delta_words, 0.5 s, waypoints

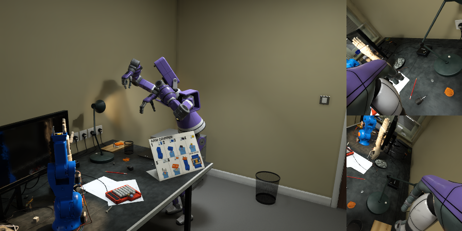R -388 340 2436, 1 100 2, -69 3 -72, 10, tips 15 29 125, 15 65 126, 6 43 74, -10 40 66. L -191 485 2162, 0 100 0, 85 0 53, 96, tips 15 12 123, 21 -106 124, 4 -106 125, -13 -107 122. Base. Camera 908, 0 23 97, 100 -1 0

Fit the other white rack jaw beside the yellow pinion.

R left 50 down 170 away 3 tipnear 5 ccw 8 tipright 5 close 1t500500500i500500500m500500500r500500500 L left 1 B500500500
